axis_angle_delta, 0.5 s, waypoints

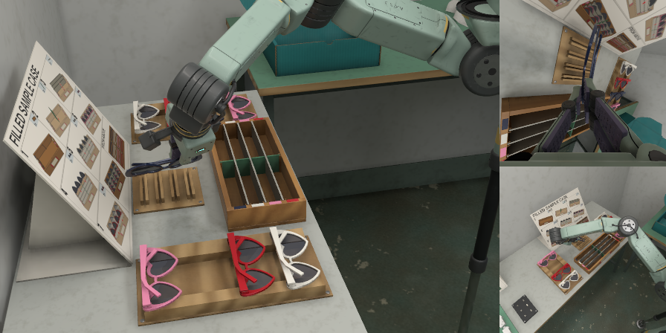R 791 209 124, 25 -59 -77, 44 -64 63, 4. Base. Camera 583 1171 693, 8 -85 -52, -100 -7 -3

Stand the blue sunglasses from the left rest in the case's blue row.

position: -1.4 -1.0 2.5; rotation: 0.27 0.44 0.85 21.1; gripper: 0.0
base: 0.0 0.0 0.0
